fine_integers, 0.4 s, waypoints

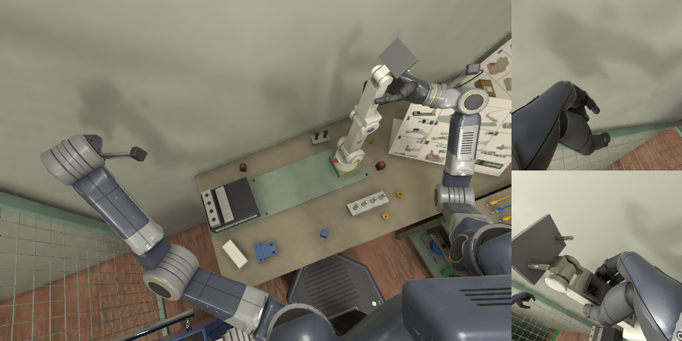R 540 -209 486, 0 100 0, 100 0 1, 38, tips 15 20 124, 21 73 125, 4 74 125, -13 74 121, -28 73 109. L 593 540 543, 0 50 -87, -100 1 0, 21, tips 15 -21 125, 15 -72 126, 6 -44 75, -10 -40 66, -21 -39 60. Base. Camera 188 187 1065, 41 -3 -91, -34 -93 -13
53974,-20854,48632,-12052,-12115,-12161,3789,1509,2041,12431,2051,7310,12519,426,7350,12502,-1269,7363,12145,-2784,7318,10918,59253,54021,54340,-19198,19344,5150,2135,1495,-2131,12469,1524,-7177,12570,612,-4354,7456,-998,-4008,6634,-2146,-3902,6000,0,0,0

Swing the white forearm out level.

53987,-19880,48451,-12378,-12353,-11923,2270,1807,5739,11129,2006,5403,12020,463,6252,12199,-1238,6858,12038,-2769,7061,10910,59256,53977,54410,-19201,19344,5152,2181,1528,-2075,12438,1500,-7200,12570,631,-4361,7414,-1001,-4011,6636,-2160,-3922,5937,3,-1,1
